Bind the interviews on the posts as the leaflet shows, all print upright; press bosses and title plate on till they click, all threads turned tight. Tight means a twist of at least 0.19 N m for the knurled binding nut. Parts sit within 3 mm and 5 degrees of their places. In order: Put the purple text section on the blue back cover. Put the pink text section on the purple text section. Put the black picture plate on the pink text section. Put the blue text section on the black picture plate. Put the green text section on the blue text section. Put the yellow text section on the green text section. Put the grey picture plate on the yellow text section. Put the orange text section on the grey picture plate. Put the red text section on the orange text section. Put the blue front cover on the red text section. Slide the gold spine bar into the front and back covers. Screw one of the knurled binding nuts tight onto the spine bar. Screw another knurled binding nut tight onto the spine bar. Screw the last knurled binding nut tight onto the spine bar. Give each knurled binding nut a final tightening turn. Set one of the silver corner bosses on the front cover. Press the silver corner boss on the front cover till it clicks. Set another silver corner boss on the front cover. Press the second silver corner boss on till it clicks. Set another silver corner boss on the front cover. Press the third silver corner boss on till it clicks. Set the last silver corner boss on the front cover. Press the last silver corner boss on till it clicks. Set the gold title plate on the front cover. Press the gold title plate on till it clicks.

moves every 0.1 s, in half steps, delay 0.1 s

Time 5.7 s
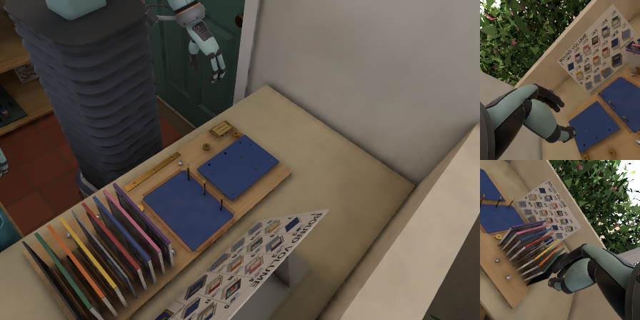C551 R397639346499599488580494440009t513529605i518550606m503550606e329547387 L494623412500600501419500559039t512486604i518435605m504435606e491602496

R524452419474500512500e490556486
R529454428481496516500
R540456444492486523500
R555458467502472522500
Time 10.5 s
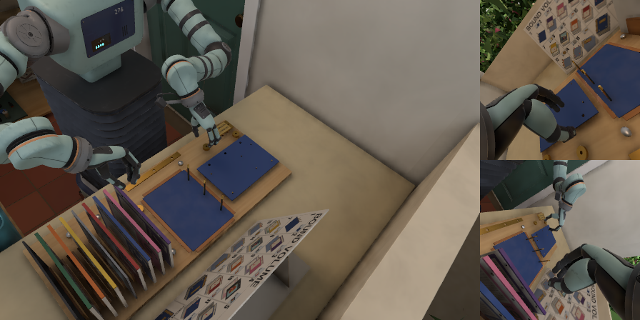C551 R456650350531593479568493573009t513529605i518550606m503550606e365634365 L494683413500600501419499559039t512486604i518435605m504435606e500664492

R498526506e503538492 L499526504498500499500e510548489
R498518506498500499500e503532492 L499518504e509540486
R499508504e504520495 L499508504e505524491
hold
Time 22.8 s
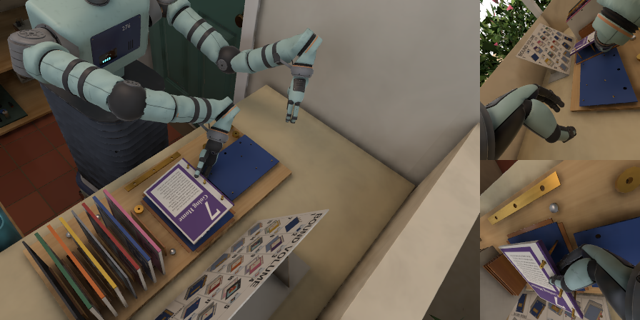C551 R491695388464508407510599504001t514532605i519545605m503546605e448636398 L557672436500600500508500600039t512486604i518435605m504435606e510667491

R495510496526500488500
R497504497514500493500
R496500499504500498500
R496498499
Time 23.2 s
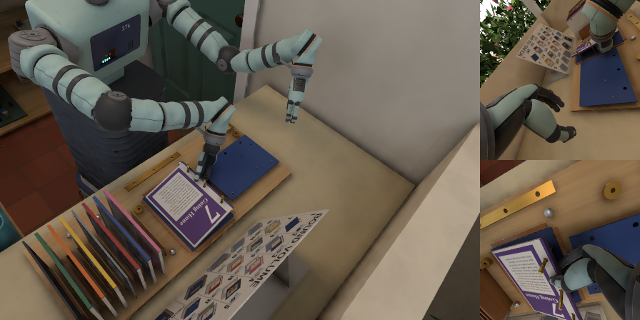C551 R491698388466529410519595523001t514532604i519545605m503546605e443638390 L557672436500600500508500600039t512486604i518435605m504435606e510667491

hold
Rt502523489i498486494m501493497
Rt501508497i499495498m500498499
Rt500499500i499500500m500501500
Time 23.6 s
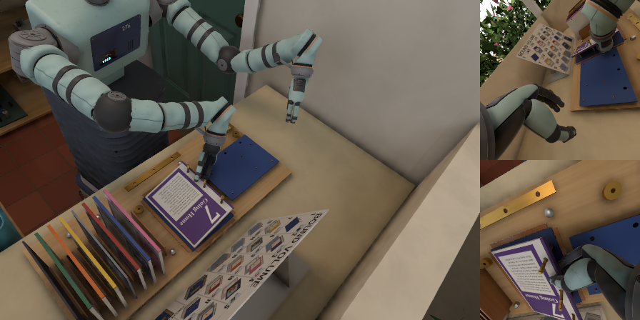C551 R491698388466529411519595524001t514532604i521546605m503546605e443638390 L558672436500600500508500600039t512486604i518435605m504435606e510667491

Rt500499500i499501500m500501500
Rt500498500i499502500m500502500
Rt500498500m500502500
Rt500497499i500502499m500503499
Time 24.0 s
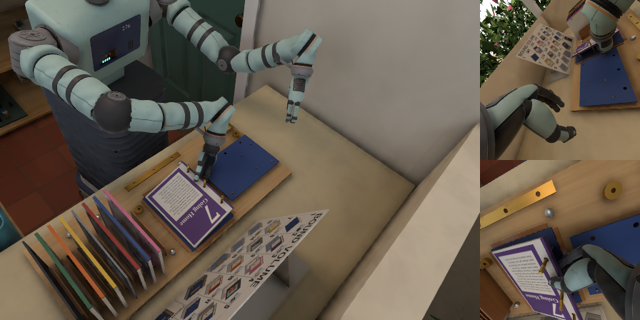C551 R491698387466529411519595524006t513530605i519548606m503548606e443638390 L557672436500600500508500600039t512486604i518435605m504435606e510667491

Rt500498500i500502499
R500496503m500501500
R505496512
R511492522501500498500
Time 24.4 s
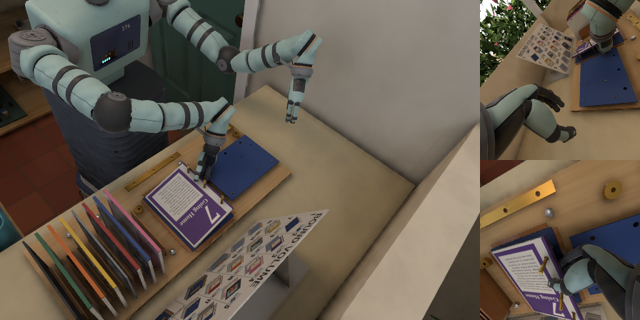C551 R491698388466529411519595524011t513527604i519551605m503551605e443638390 L557672435500600500508500600039t512486604i518435605m504435606e510667491

R512478526503500497500
R511458522506500492500i500499500
R505422509514500486500
R494392492523500478500
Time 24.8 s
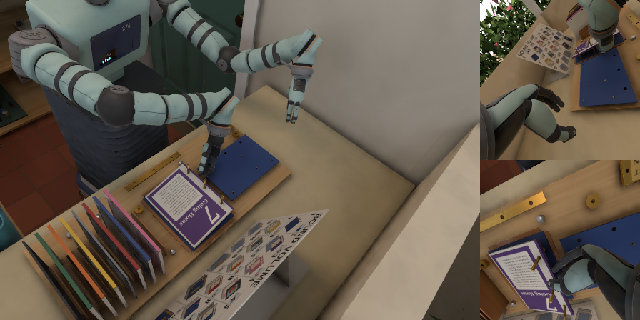C551 R494692392467534412523593528011t513527605i519551605m503551606e444635392 L558673436500600500508500600039t512486604i518435605m504435606e510667491

R467392465534500468500t500501500
R442404439542500459500i499500501m501500500
R421420420545502454500
R410436411547502456500i499500500
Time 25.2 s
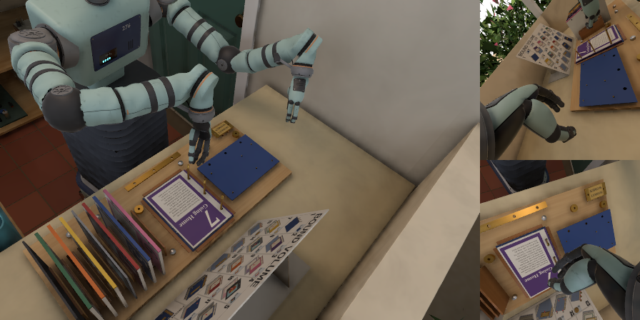C551 R487671384481564425545573551010t513528605i519550606m503551606e425623376 L557672436500600500508500600039t512486604i518435605m504435606e510667491

R407446408546502457500
R407452408546502457500
R406464407546502457500t499500500
R404480406544502459500
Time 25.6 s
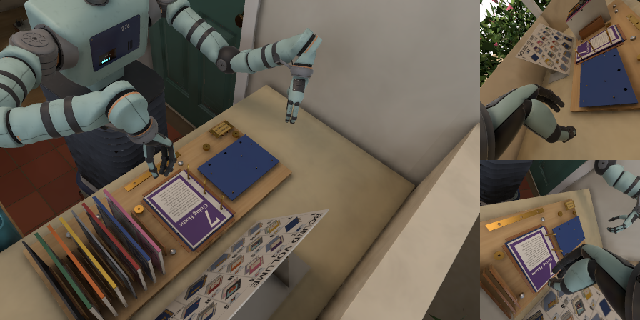C551 R468661364507588453564532570010t513528605i518550605m503551606e385626362 L557672435500600500508500600039t512486604i518435605m504435606e510667491

R411504413539500462500
R425524425531500469500
R454536452518502481500
R481538482506502492500
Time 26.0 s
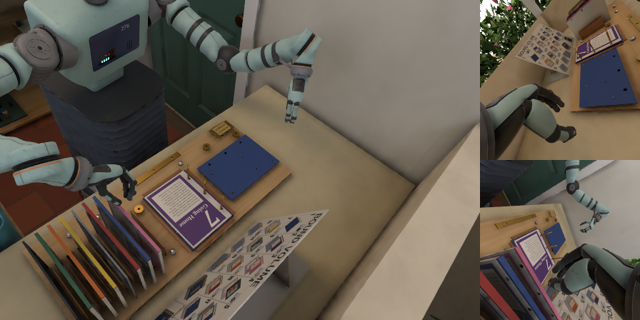C551 R451664347530593478568496574010t513528604i518550605m503551606e358627366 L557672435500600500508500600039t512486604i518435605m504435606e510667491

R496524499
hold
hold
hold
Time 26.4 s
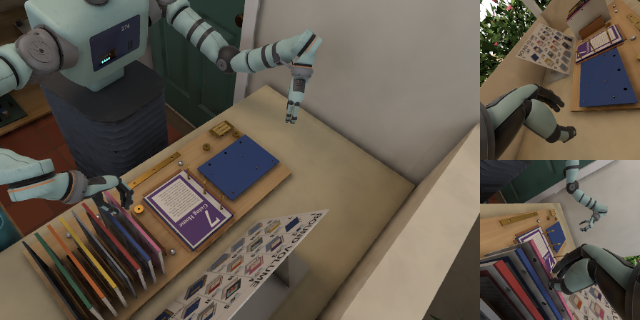C551 R450669346532592479568493573010t513528604i518550605m503551606e356628367 L557672435500600500508500600039t512486604i518435605m504435606e510667491

hold
hold
R502496504
hold
hold
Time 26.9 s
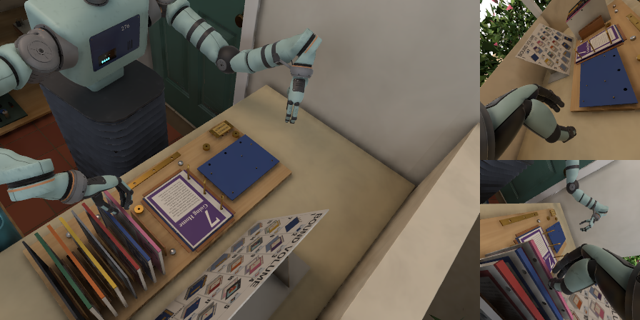C551 R450669346532592479568493573010t513528604i518550605m503551606e356628367 L557672435500600500508500600039t512486604i518435605m504435606e510667491

R499496504
hold
R499498504
R499508504
R501520506
R501526506
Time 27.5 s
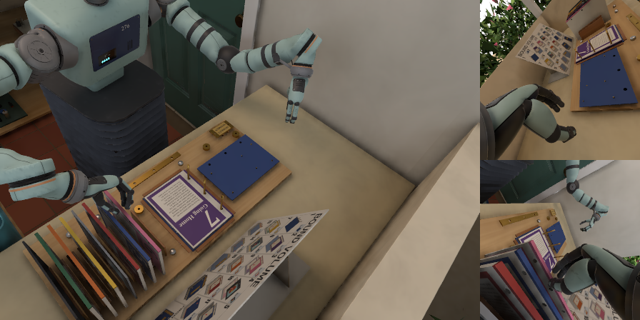C551 R450670346532592479568493573010t513528604i518550605m503551606e356628367 L557672435500600500508500600039t512486604i518435605m504435606e510667491

R499522504
R497512503
hold
R499498502t501499500
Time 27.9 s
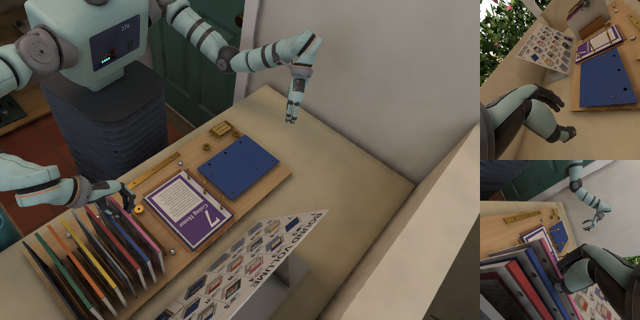C551 R450675347532592479568493573008t512529604i518550605m503551606e356630366 L557672435500600500508500600039t512486604i518435605m504435606e510667491

hold
Rt501502500i500498500m500496499
Rt500503500i500496500m500494499
Ri500496500m500494500
Rt500498500i500495500m500501500
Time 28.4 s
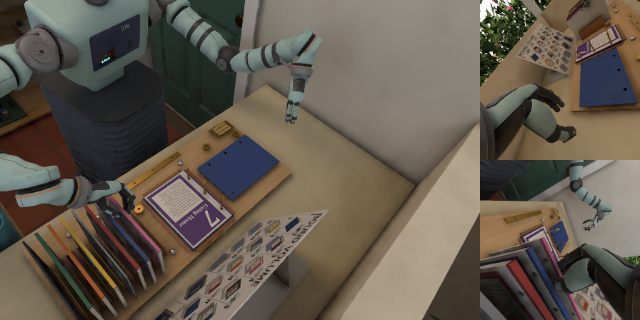C551 R450675347532592479568494573005t512531604i518549605m503548605e356630366 L557672435500600500508500600039t512486604i518435605m504435606e510667491

Rt501505499i500497499m500498499
Rt502517494i499491496m500495497
Rt504527487i498485492m501491495
Rt504528486i498483491m501491495
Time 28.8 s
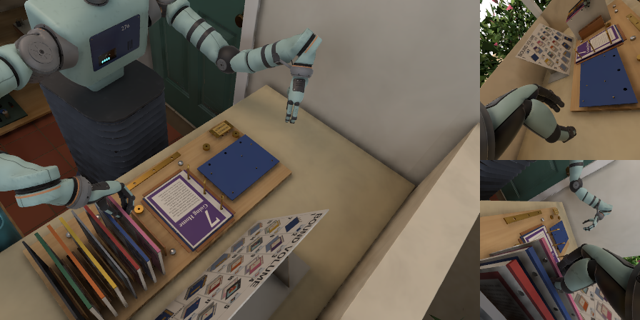C551 R450675347532592479568493573003t513531604i518547605m503547605e356630366 L557672435500600500508500600039t512486604i518435605m504435606e510667491

R500492503i500482491m501490495
R499472504
R501450506
R504424508497500503500
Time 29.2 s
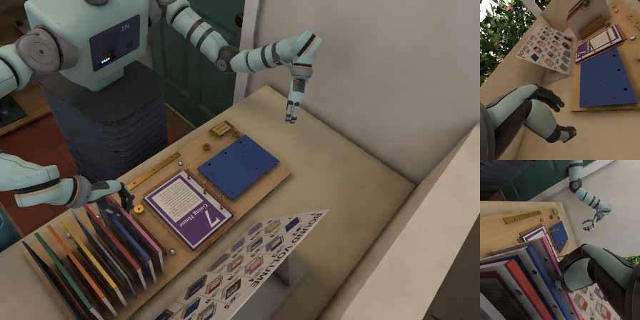C551 R450673347532592479568493573001t513533604i518546605m505547605e356629366 L557672435500600500508500600039t512486604i518435605m504435606e510667491

R509410515491500508500
R523440529479500519500
R538478542471500528500
R546498545466500532500
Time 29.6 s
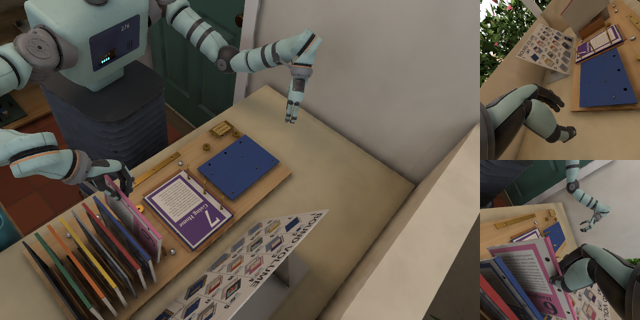C551 R453658350525593471568505573001t513533604i517546605m505547605e360626365 L557672435500600500508500600039t512486604i518435605m504435606e510667491

R544506547465500533500
R543512548465500533500
R543516548465500533500
R543520548463500532500
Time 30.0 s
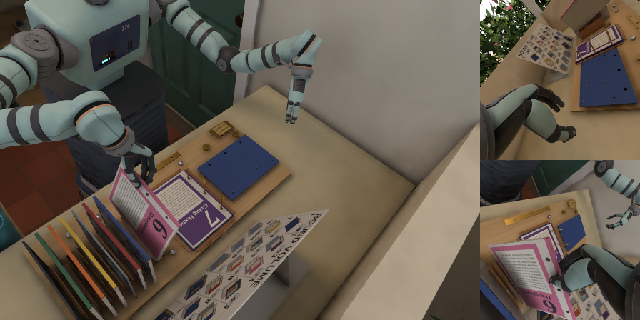C551 R462660358502585448562540568001t513533604i517546605m505547605e378627362 L557672435500600500508500600039t512486604i518435605m504435606e510667491

R542522550463500532500
R543526548465500533500
R543528548465500533500
R541528547465500533500
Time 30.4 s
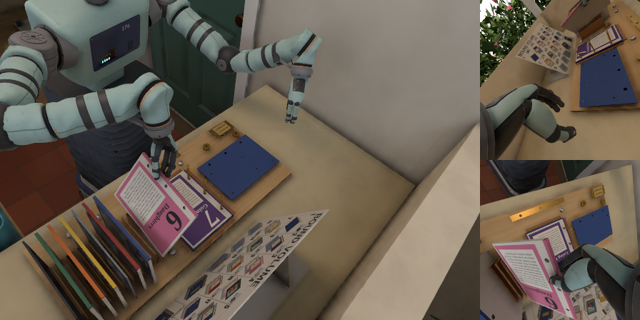C551 R471666367482566427548571552001t513533604i517546605m505547605e401625364 L557672435500600500508500600039t512486604i518435605m504435606e510667491

R541528547465500533500
R540530546465500533500
R540530546465500533500
R538530545465500533500
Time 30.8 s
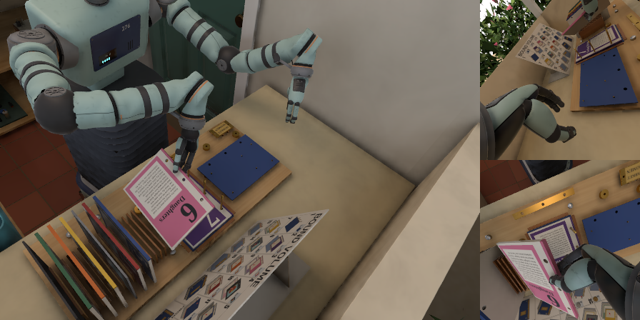C551 R480672377468537413526592529001t514532604i517546605m505546605e426622376 L557672435500600500508500600039t512486604i518435605m504435606e510667491

R537532543465498533500t502527486i499483492m499490495
R534538541469498531500
R529544534474500525500
R515540520486500514500
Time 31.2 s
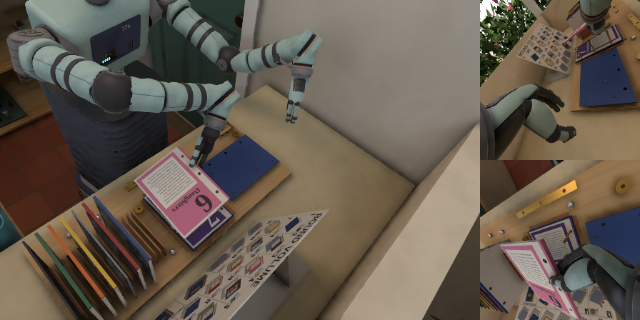C551 R489679385463503407502600503001t514532604i517546605m503546605e446626396 L557672436500600500508500600039t512486604i518435605m504435606e510667491

R501534508496498505500m501492496
R494520501
R494504501500500500500
hold
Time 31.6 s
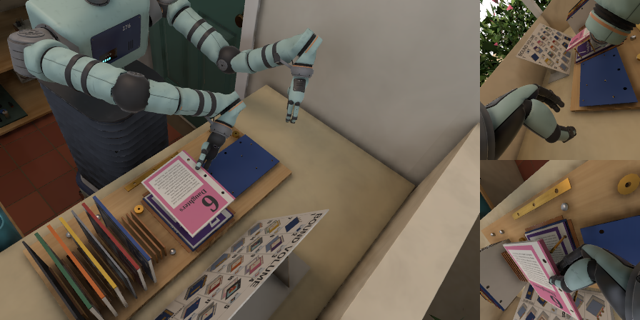C551 R491686388464494407495600496001t514532604i517546605m503546604e451633403 L557672436500600500508500600039t512486604i518435605m504435606e510667491

Rt501528485
hold
hold
hold
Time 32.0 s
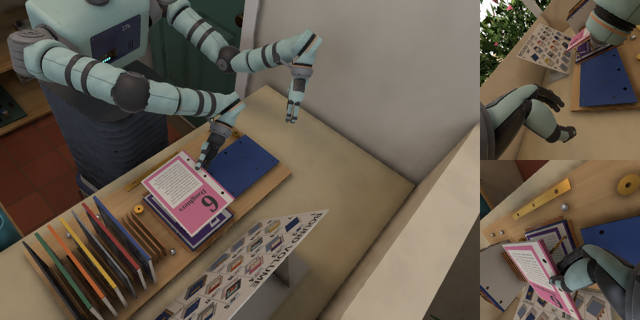C551 R491686388463494407495600496001t513532604i517546605m503546604e451633403 L557672436500600500508500600039t512486604i518435605m504435606e510667491

hold
R496496499
R494496498
hold
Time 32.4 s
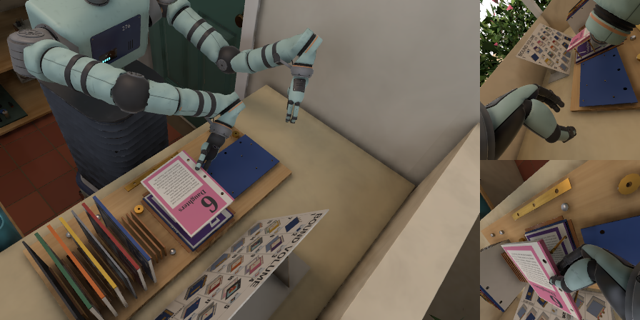C551 R491686388463495407495600496001t513532604i517546605m503546605e451633403 L557672436500600500508500600039t512486604i518435605m504435606e510667491

hold
hold
R497506500493498499500
R497516500487498497500
R496518502
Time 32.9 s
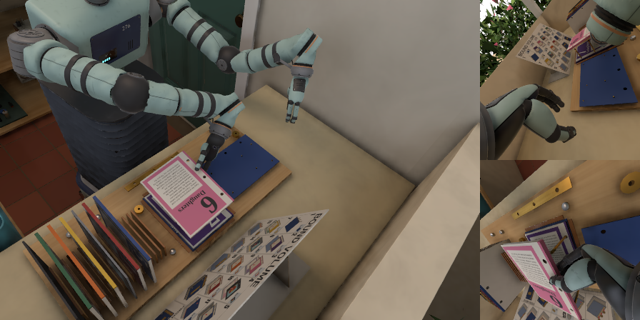C551 R491687388464493407495600494001t513532604i517546605m503546605e451634403 L557672436500600500508500600039t512486604i518435605m504435606e510667491

R496518502498500499500t500528485i499484492
R497518500514500493500
R496518499529500487500
R496518499537498484500
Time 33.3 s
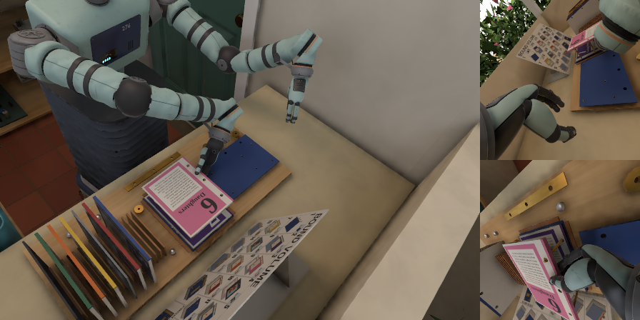C551 R491692388464495407498600495001t513532604i517546605m503545604e450637403 L558673436500600500508500600039t512486604i518435605m504435606e510667491

R494518498540498483500
R494514498536500485500e464524452
R497510497527500486500e472524464
R497504497515500491500
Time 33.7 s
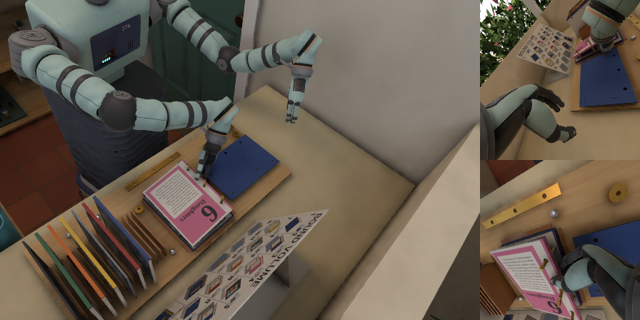C551 R491697388466525410510597523001t511533604i518546605m503547605e444640392 L557672436500600500508500600039t512486604i518435605m504435606e510667491

Rt502526487i499482492
R497498500
hold
Ri500481490m501489495
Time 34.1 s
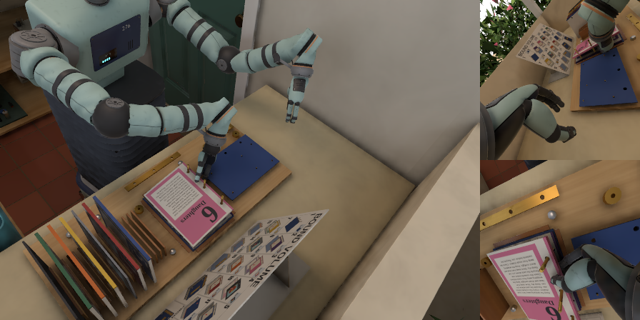C551 R491698388467532411514595529001t512534603i517548605m503548605e442641389 L557672436500600500508500600039t512486604i518435605m504435606e510667491

hold
Rt500513495i500490496m501494498
Rt500501500i500500501m501500500
Rt500499500i500501500m501501500
Rt500499500i500501500m500502500
Rt500498499i500501499m500502499
Ri500501499
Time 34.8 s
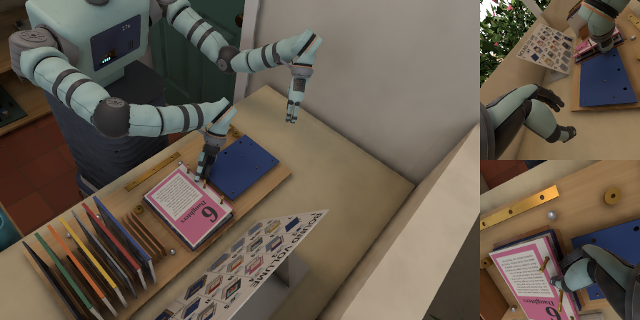C551 R491699388467532411513595529005t512532604i516550606m503549606e442641389 L557672436500600500508500600039t512486604i518435605m504435606e510667491

hold
Rt500499500
R501496508502500501500
R508496519i499500500
